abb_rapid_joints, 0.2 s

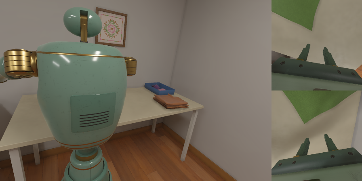R joints 93 13 -110 67 104 -98 15, 591 -160 126, 18 -35 -92, 93 -23 28, 51. L joints 72 33 -70 88 104 -114 6, 531 182 143, 6 1 -100, -99 -14 -6, 45. Torso joints 360. Base. Camera -659 135 564, 80 -51 -31, -50 -86 11
T_ROB_R: MoveAbsJ [92.7,13.2,-109.7,66.7,103.7,-97.7,14.7], vmax, fine, tool0;
T_ROB_R: g_MoveTo 50.9;
T_ROB_L: MoveAbsJ [72.0,32.5,-70.4,87.8,104.1,-113.8,6.3], vmax, fine, tool0;
T_ROB_L: g_MoveTo 45.0;
Set_torso [359.9];
Set_base [0.0,0.0,0.0];

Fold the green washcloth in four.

T_ROB_R: MoveAbsJ [91.3,16.0,-106.0,69.2,103.3,-93.2,6.7], vmax, fine, tool0;
T_ROB_L: MoveAbsJ [71.6,28.4,-70.2,83.2,100.6,-112.1,2.1], vmax, fine, tool0;
